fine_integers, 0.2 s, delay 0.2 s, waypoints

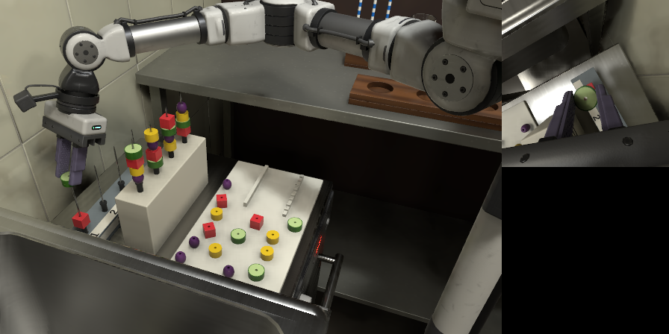R 728 392 178, -6 36 -93, 99 17 0, 28. Base. Camera 54 607 664, 57 -57 -59, -70 -71 1
72843,39170,17801,-18224,-21690,-3503,2773,0,0,0

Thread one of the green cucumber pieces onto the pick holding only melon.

72792,39256,14791,-18135,-21697,-3558,2601,8,-18,0
